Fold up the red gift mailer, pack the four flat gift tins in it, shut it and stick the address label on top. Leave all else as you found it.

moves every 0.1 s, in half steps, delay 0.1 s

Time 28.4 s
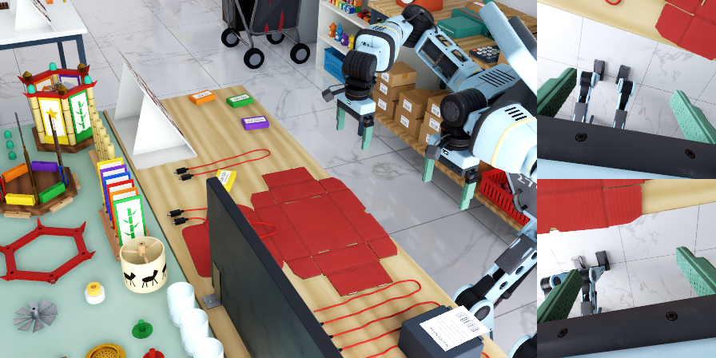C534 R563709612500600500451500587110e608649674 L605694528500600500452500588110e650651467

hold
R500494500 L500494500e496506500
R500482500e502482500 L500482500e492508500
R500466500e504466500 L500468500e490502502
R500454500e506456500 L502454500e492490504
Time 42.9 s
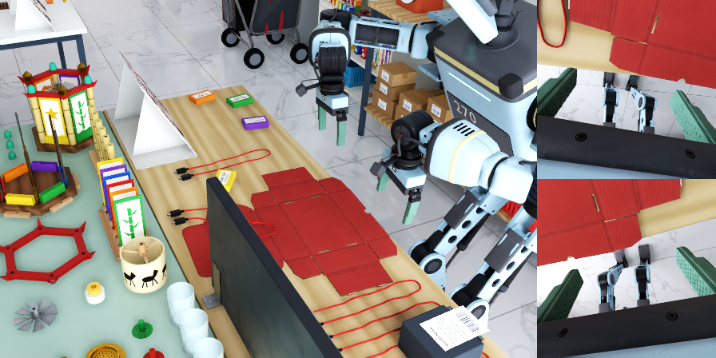C534 R549708612505599489465512593110e553658695 L579708535496599510464490593110e636656475

hold
hold
hold
hold
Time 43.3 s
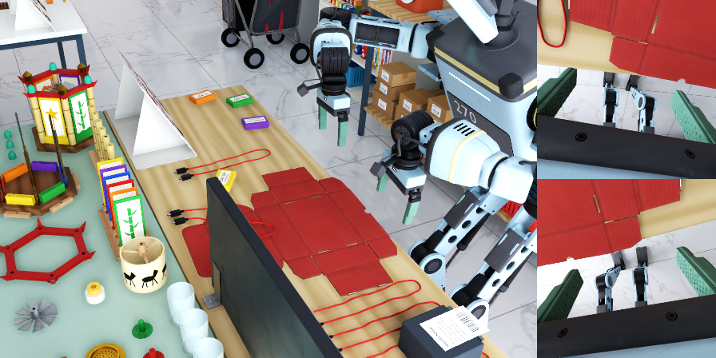C534 R549708612504599490464511593110e553657694 L579708535496599510464490593110e636655475

R500512500502500500480 L500512498500500500480
R498524502502500500461 L500526498500500500461
R498532502 L500532496
R498534502500502500460 L500532496500500500464
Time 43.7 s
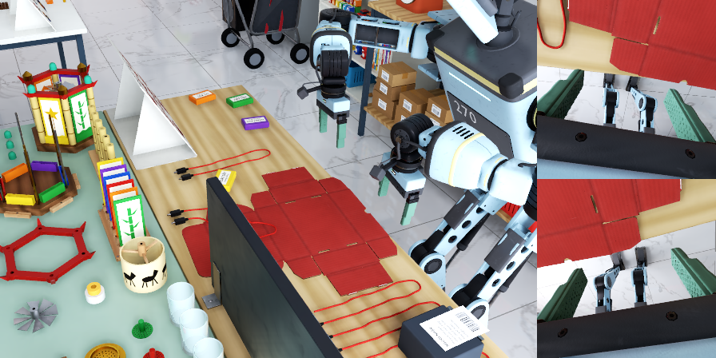C534 R549711612504599491464510593085e553659694 L579711534496599510464490593080e637657475

R500542504 L502540498
R500552504 L502554498
R498568502 L500570498
R498578500e500530498 L500578498e500530502
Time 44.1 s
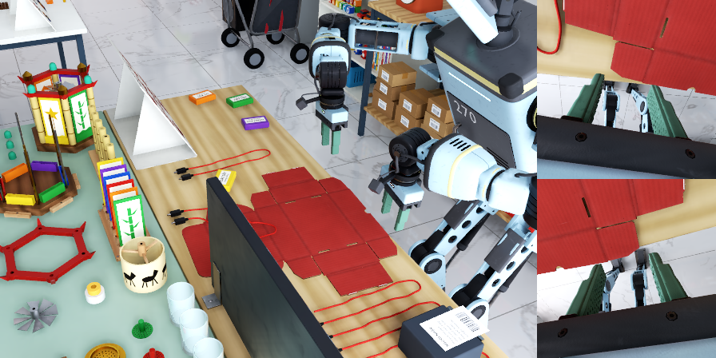C534 R549721612504599491465510593052e554664695 L579722534496599510464490593052e637663475

R500552500 L500550500
R500516500 L500516500
hold
hold
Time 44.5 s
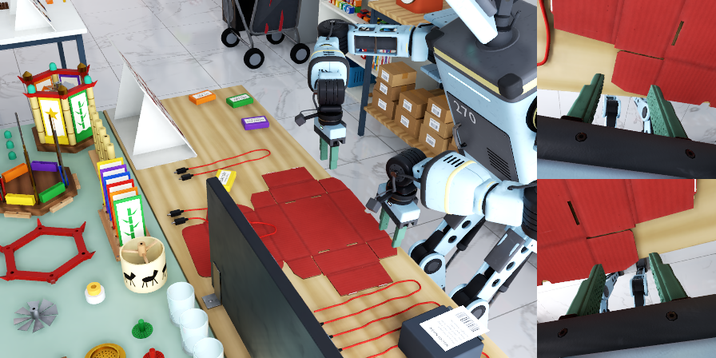C534 R549730612504599491464510593052e554667694 L579730534496599510464490593052e637666475

R502528498 L502528500
R504554496 L502554500500502500500
R504560498 L502558500
R504548498500502500500 L502546500
